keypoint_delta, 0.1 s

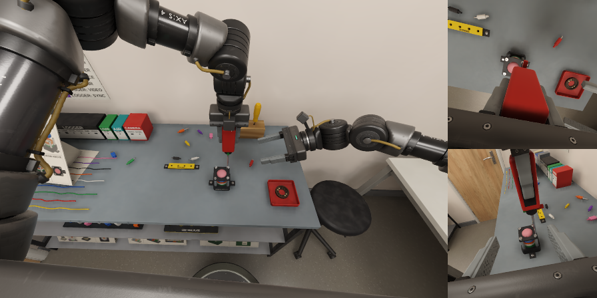R 130 433 361, -92 38 3, 3 0 100, 78. L 16 407 389, 0 100 0, 100 0 -3, 42. Base. Camera 1521, 0 76 65, 100 0 0

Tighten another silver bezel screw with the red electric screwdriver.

R501500498500499500500499500 L502499498489499500509499500 B500500500
